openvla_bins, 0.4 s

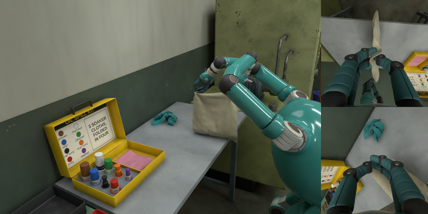R 229 -103 1586, -47 64 60, 88 31 36, 0, tips 0 -2 143, 12 -2 144, -12 3 146. L 425 -69 1466, -24 82 52, -52 34 -78, 0, tips 0 1 145, 12 -2 146, -12 -2 147. Base. Camera 1643, -6 -93 -37

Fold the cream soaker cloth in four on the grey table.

110 159 108 132 132 126 0 128 128 128 128 128 128 128 128 128 110 159 109 134 130 125 0 128 128 128 128 128 128 128 128 128 128 128 128
